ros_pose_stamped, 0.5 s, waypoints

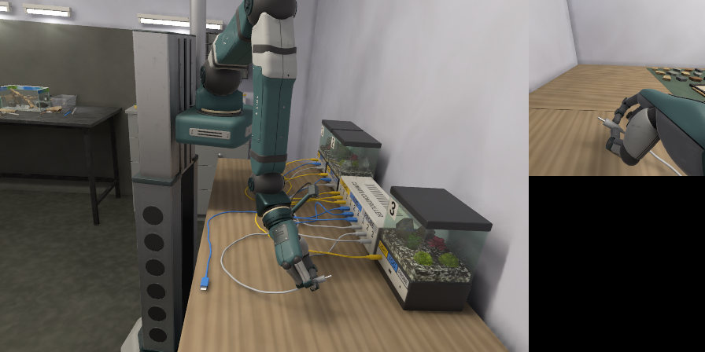R 357 -441 62, 62 -12 -77, -15 -99 3, 0, tips 17 35 106, 22 55 108, 7 45 62. Base. Camera 284 -1005 491, -7 93 -35, 99 11 8
pose: {position: {x: 0.3571, y: -0.4411, z: 0.0617}, orientation: {x: 0.940, y: -0.067, z: 0.333, w: 0.042}}
gripper: {position: 0.0001}
thumb: {thumb_x: 0.0167, thumb_y: 0.0350, thumb_z: 0.1064}
index: {index_x: 0.0218, index_y: 0.0551, index_z: 0.1085}
middle: {middle_x: 0.0066, middle_y: 0.0450, middle_z: 0.0619}
base: {forward: 0.0000, left: 0.0000, turn_left: 0.000}

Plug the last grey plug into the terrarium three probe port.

pose: {position: {x: 0.4671, y: -0.3910, z: 0.0388}, orientation: {x: 0.961, y: 0.048, z: 0.272, w: -0.033}}
gripper: {position: 0.0000}
thumb: {thumb_x: 0.0211, thumb_y: 0.0586, thumb_z: 0.0897}
index: {index_x: 0.0237, index_y: 0.0332, index_z: 0.0909}
middle: {middle_x: 0.0065, middle_y: 0.0452, middle_z: 0.0616}
